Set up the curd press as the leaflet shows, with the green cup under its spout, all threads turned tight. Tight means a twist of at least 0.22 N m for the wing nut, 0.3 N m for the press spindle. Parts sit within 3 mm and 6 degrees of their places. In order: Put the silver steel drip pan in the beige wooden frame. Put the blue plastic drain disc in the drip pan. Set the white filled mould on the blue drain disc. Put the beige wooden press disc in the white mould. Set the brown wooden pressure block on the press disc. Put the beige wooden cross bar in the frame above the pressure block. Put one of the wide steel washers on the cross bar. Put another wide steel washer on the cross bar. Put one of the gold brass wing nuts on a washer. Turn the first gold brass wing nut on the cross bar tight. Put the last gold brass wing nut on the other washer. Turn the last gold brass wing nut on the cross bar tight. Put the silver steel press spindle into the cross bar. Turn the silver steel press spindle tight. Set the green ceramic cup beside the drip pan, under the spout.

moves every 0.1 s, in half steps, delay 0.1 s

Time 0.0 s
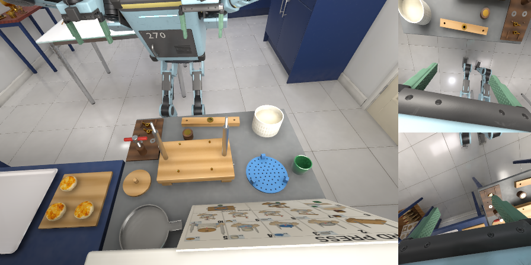C551 R396570423500600499599499488110e328531457 L496570414499600500401499511110e569533434

hold
B502502501
B506506503
B513511506
B520517509
B525522512
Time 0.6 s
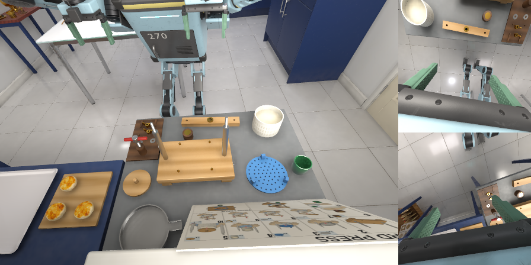C551 R400570418501600499599499490110e331531452 L500569411499600500400499510110e572533432

B530527515
B534531517
B537533518
B539535518
B540536519
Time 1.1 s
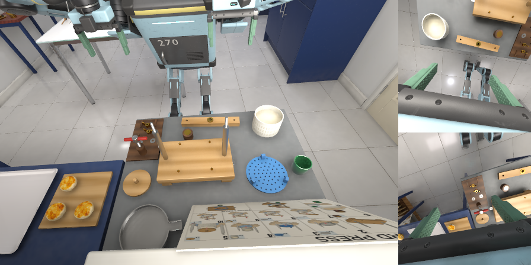C551 R421570395500600499600499496110e348531427 L521570394499600500400499504110e589533421

B539536519
B538535519
B537533518
B534530516
B529526514
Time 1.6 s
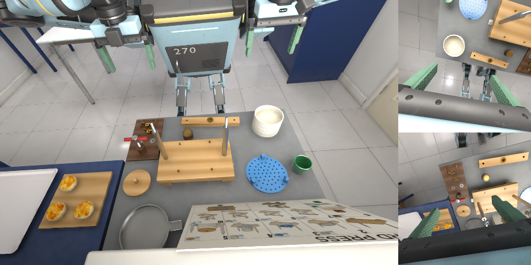C551 R446570370500600499600500503110e372531397 L546570376499600500400499497110e613533408

B524522512
B519517509
B513511506
B506505503
hold
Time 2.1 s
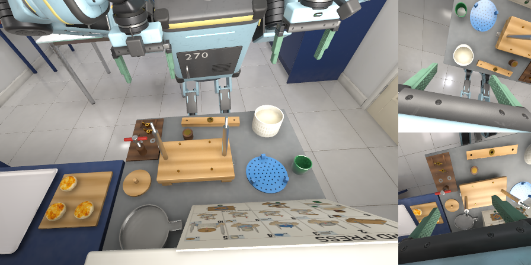C551 R460570358500600499600500507110e387531380 L560570368499600500400499493110e627533401

hold
hold
hold
R500502496500502500460
R494510480500516500460
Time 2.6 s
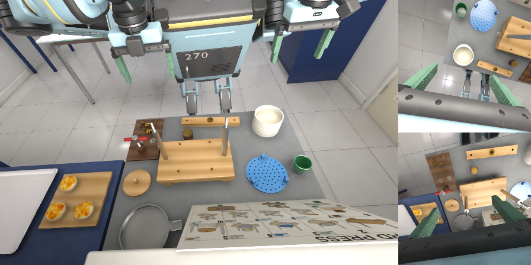C551 R460570358501600499600500506110e387531380 L559570368499600500400499493110e627533401

R491520458500532500460
R488532428500552500460
R483544406500566500460e509514485
R481556400499574502465
R482564403499576502500
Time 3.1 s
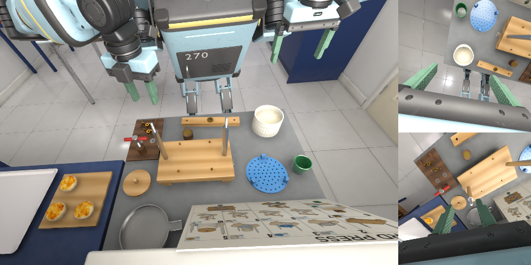C551 R457577344501600500595499470047e388534377 L559570368499600500400499493110e627533401

R484576406499574502500
R488584408497574501500e525530470
R494588415497576501500e532526469
R499592422498578499500
R505596427498580499500
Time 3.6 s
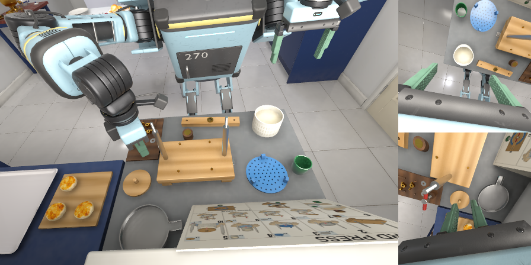C551 R453600316499600500546501411027e395542369 L559570368499600500400499493110e627532401

R509598429497584501500
R515598436497586501500
R517596441497586501500
R518592447497586501500
R520586452498580499500e563546474
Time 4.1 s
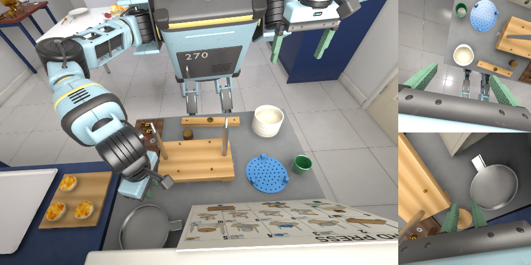C551 R455626299499600501468500405027e408555359 L559570368499600500400499493110e627533401

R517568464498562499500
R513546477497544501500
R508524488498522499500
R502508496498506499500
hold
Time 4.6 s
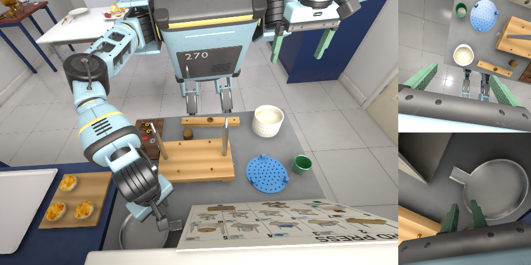C551 R458640292500600500432500427027e420564355 L559570368499600500400499493110e627532401

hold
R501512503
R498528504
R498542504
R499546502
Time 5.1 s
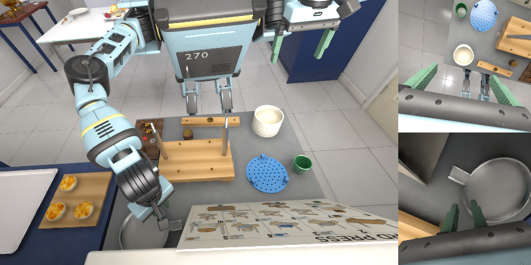C551 R458644292500600500432500427027e419566355 L559570368499600500400499493110e627532401

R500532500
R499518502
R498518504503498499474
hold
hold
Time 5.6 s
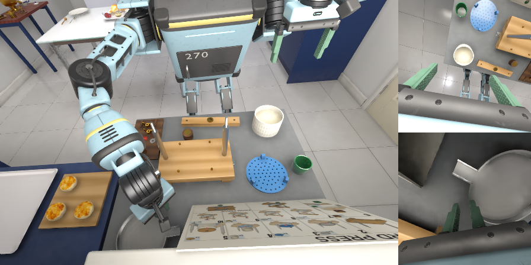C551 R458647292500600498432499427022e420568355 L559570369499600500400499493110e627532401

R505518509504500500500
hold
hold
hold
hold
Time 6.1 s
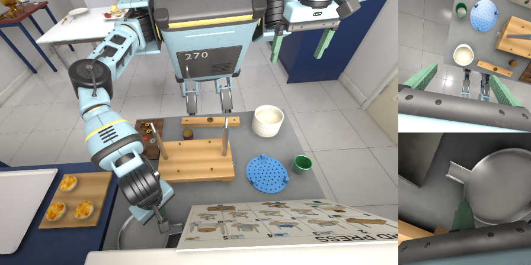C551 R457647291499600498432498427000e420569355 L559570368499600500400499493110e627532401

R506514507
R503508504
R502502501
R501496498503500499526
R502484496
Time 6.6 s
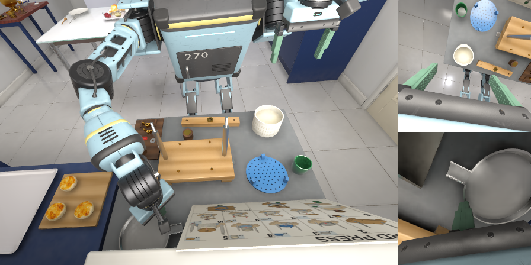C551 R458647291500600500432500427000e421569355 L559570368499600500400499493110e627533401

R501472494500498500500
R501466494500496500500
R501468494501496498500
R502480496
R501494498500498500500
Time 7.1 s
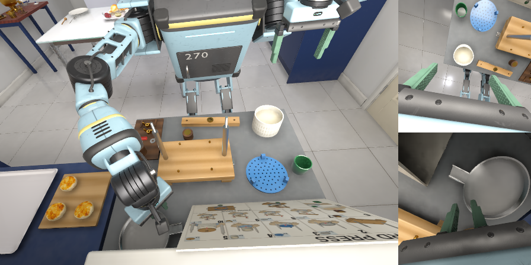C551 R458640290501600500434501425026e421566355 L559570368499600500400499493110e627532401

R500500500
hold
R500502500
R500516500500498500500
R501530503
R501542503500498500500
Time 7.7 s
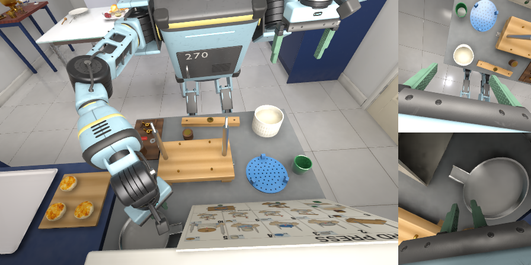C551 R458641290500600500435500424026e421566355 L559570368499600500400499493110e627532401

R500546500
R500532500
R500514500
hold
hold
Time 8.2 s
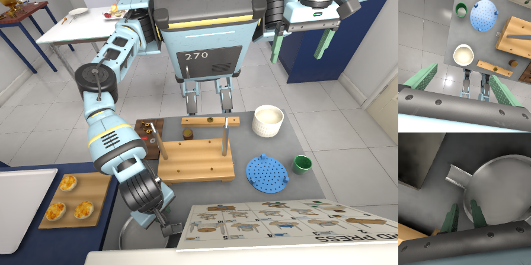C551 R458649290500600500435501424026e423571355 L559570368499600500400499493110e627532401

R498498499500500500474
hold
R500500500
hold
hold
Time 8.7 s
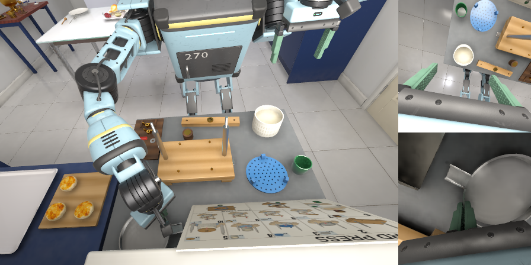C551 R458649290500600500435500424003e423571355 L559570368499600500400499493110e627532401

hold
R498478504500500500500
R499454513
R498440532
R504438557499498502500
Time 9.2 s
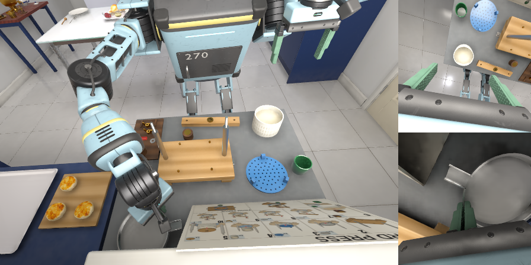C551 R458643292500600500435501424003e420568355 L559570368499600500400499493110e627532401

R527442575499482502500e456442514
R552450582499464502500e477446511
R569456588500452500500
R572458591500444500500
R558460598500440500500
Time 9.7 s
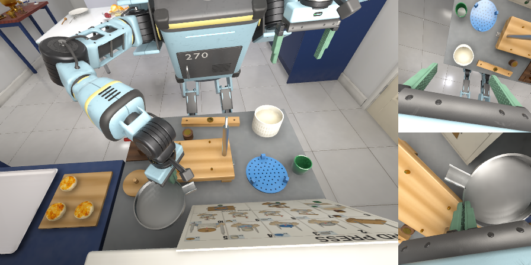C551 R470629314500600499459499409003e411554358 L559570368499600500400499493110e627533401

R541466605500436500500
R519478604500426500500
R504492599500416500500e476484513
R489508583500414500500e472494513
R482520567500418500500e473508511
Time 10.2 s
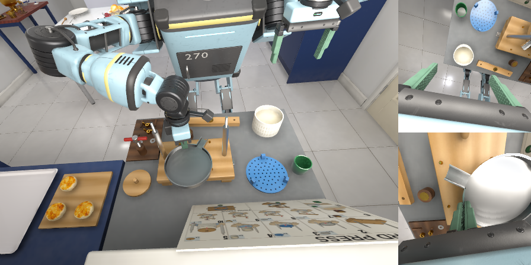C551 R477624341500600498527498404003e406548361 L559570368499600500400499493110e627533401

R480528543501436498500e473516510
R482528525501456498500e481514507
R490516511498478499500e489506504
hold
hold
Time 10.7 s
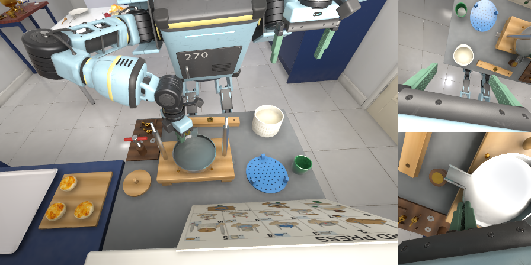C551 R472630349501600498565498424003e400551363 L559570368499600500400499493110e627532401

hold
R500508500
R499518502
R499520502499500497500
R499514502
R500508500
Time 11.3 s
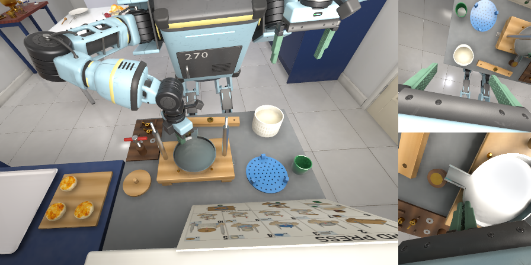C551 R472633349501600498565498424003e400553363 L559570368499600500400499493110e627532401

R500506500500500500514
hold
R500500500
hold
hold
hold
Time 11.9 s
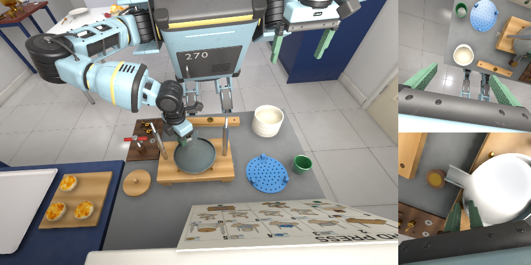C551 R472635349501600498565498424017e400554363 L559570368499600500400499493110e627532401

R500496500e497506501 L500496500e500510491
R501482498e489518504 L500482500e499524475
R501466498e486518507 L500466500498500499500e496524467
R501454498497500501500e487508509 L500454500e491516467
R500444500e488500512 L499444502e486508469
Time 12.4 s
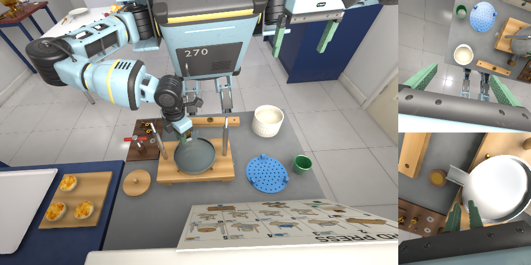C551 R472629349501600498565498424017e398556364 L559564368499600499400499493110e627536397

R500450500e492492512 L499450502500500500500e486496478
R500458500e497484512 L500458500e491488487
R500458500e499480513 L500456500e492476494
R500456500e499482513 L500454500500500500500e495466502
R500460500e500486513 L500460500e497462507
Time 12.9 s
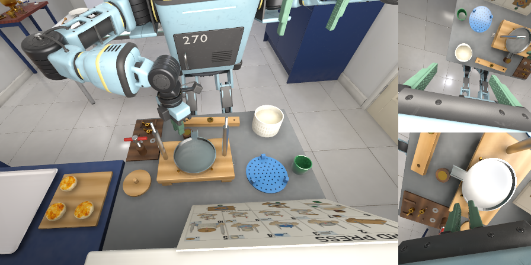C551 R472615349501600497565497424017e397553367 L559550369499600499400499493110e623534391

R501474503e501492516 L500474500e499468511
R501490503501500498500e501502516 L499488497502500501500e500478509
R501502503503500499500e500514509 L500502496
R499506502
hold
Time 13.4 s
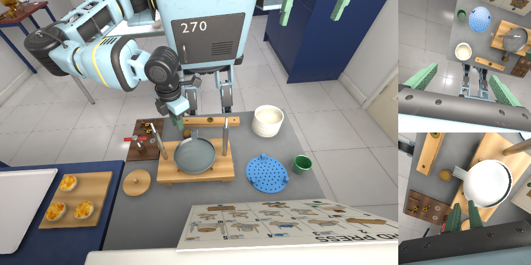C551 R472611350501600498565498424017e397553370 L559546368499600500400499493110e623527393

hold
hold
L498500499
L492512489502500501500
L481530475503500504500e490508489
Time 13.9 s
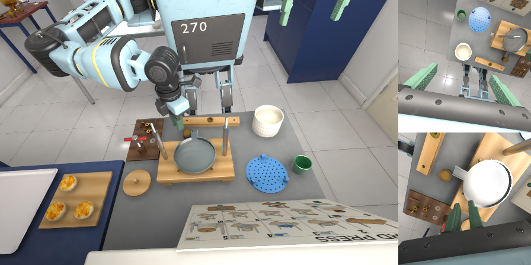C551 R472611350501600498565498424017e397553370 L559546368499600499400499493110e623527393

L471552458505500504500e487510485
L462574445506500507500e483514481
L459598437506498507500e476522476
L462618431e473530472
L466632431e470536470
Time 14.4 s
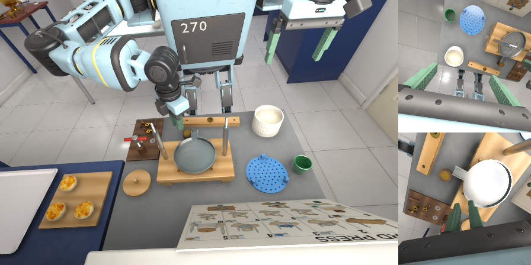C551 R472611349501600498565498424017e397553370 L550566354494600505400495492110e619531388

L474640437498504499500e469536472
L485634447495506497500e473530478
L495626460494506495500e475530482
L501606470494508495500e482526487
L503578479493508497500e486518491
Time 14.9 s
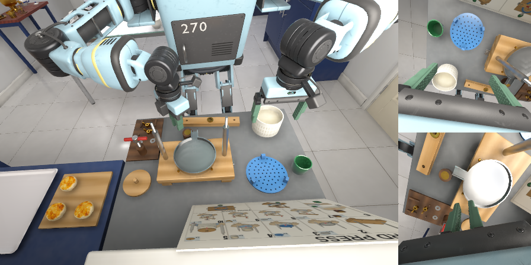C551 R472611349501600498565498424017e397553370 L546599341498600503400498495110e611540381

L503548488495504497500e493512497
L501518494
R500500500
L499500502
hold
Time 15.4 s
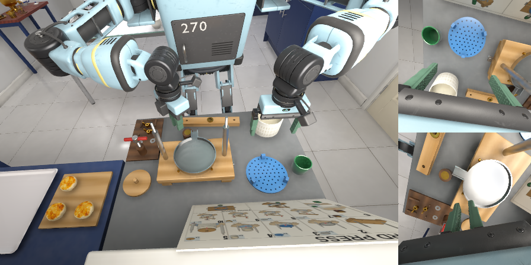C551 R472611349501600498565498424017e397553370 L546611337500600500400500499110e609543380

hold
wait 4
R487486505500502500516 L500516500500500500460
R469472510500504500500 L498536499500500500460
R444464511500508500500 L498562499500500500460
R424462506502512501500 L497578496500500500460
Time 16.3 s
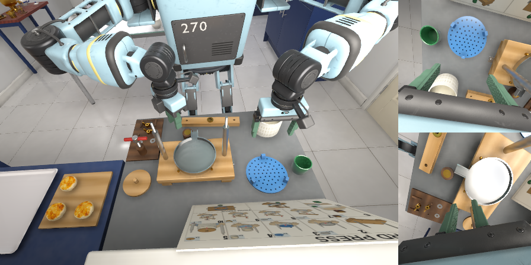C551 R470609350501600498564498423030e394551372 L546613338500600500400500499099e608545380

R411472491502518501500 L499588497501500498460
R405484471502522501500 L499582497500500500470
R407498449502522501500 L498564499
R412506434501520503500 L501542498
R420510431501520503500 L501522498
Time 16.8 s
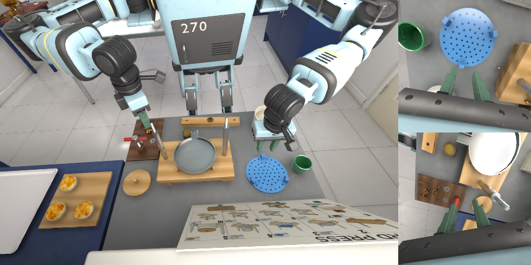C551 R445602345501600499550499413033e378547384 L546636337500600501400500499033e605556380

R428510437502518501500
R443508451500514500500
R463506467499510502500
R482502483
R496500494
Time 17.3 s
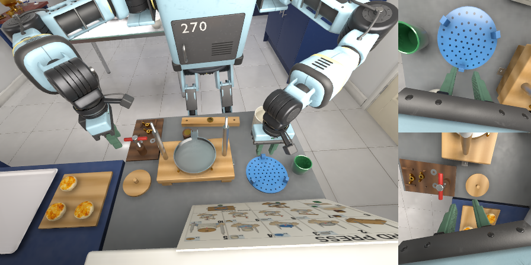C551 R429604331500600500537500407033e375548387 L546638337500600500400500499033e604558380

hold
hold
L503510504
L506520505
L506520505
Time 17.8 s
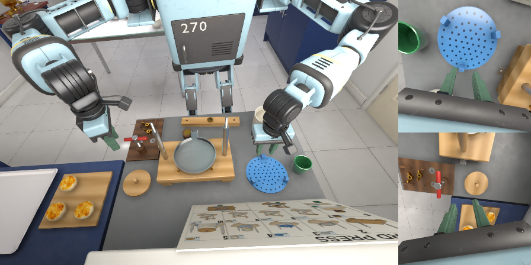C551 R427604330500600500536500407033e376548387 L546639337500600500400500499033e604558380

L505518503
L504530502
L501542503
L497532501
L499512497
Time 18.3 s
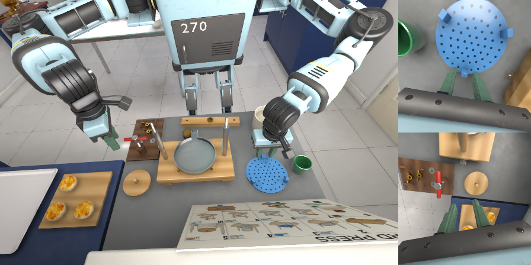C551 R427604330500600500536500407033e376548387 L547647338500600501400500499033e604562381

hold
hold
L500500500500498500467
hold
hold
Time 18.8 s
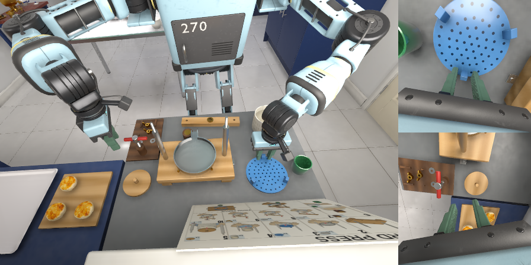C551 R427604330500600500536500407033e376548387 L547649338500600500400500498022e603563381

hold
hold
hold
L498476499e504480495
Re501494498 L495448497
L486416493
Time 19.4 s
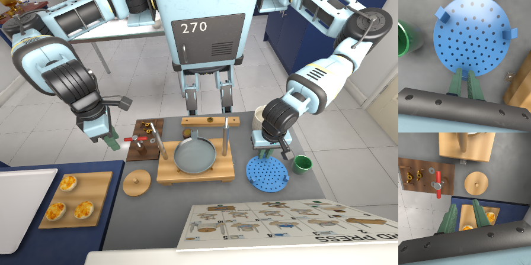C551 R427605330499600500536500407033e376548387 L547647338500600500400500498013e603561380

L474396490
L466386484500498500500
L460384481
L457384480
L453386478500502500500
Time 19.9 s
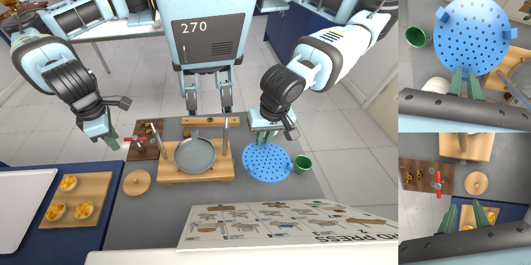C551 R427605330499600500536500407033e375547387 L538616334500600500400500497013e602548377

L448392478
L439396480498504499500
L425406485498508499500
L411418491500512500500
L400442501500514500500e412466481
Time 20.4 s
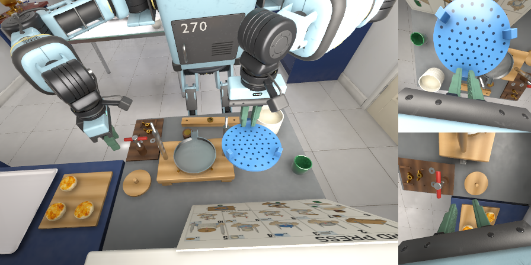C551 R427604330499600500536500407033e376547387 L521588329500600500400500502013e588535371

L393468511500514500500e409476486
L398504525500512500500
L407534534497508501500
L425570542497502501500
L443590546499496502500
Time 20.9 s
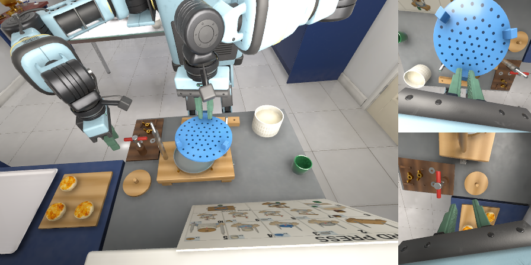C551 R427604330500600500536500407033e375547387 L494588335500600500401500512013e565531367

L460604547499490502500
L470610545499488502500
L478610543499488502500
L484604539500488500500
L490582531500490500500
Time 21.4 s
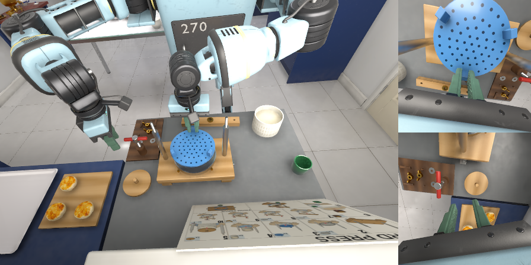C551 R427604330500600500536500407033e375547387 L485617347500600500400500503013e558546367

L493556519499492502500
L498526508
L501508503
L500500500
hold
hold
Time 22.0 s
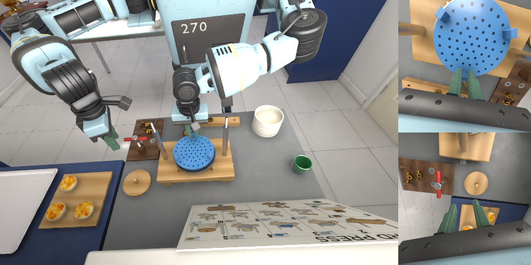C551 R427604330500600500536500407033e375547387 L484627351499600500400499498013e557554368

L501502498
L503506499
L503510499
L503510499499498497500
L503508499
L500508500500500500500
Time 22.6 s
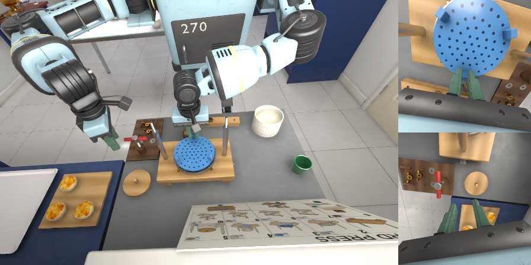C551 R427604330500600500536500407033e375547387 L484629350500600500400500498013e556555368

L500510500
L500510500
L500508500
L498508499
L500508500
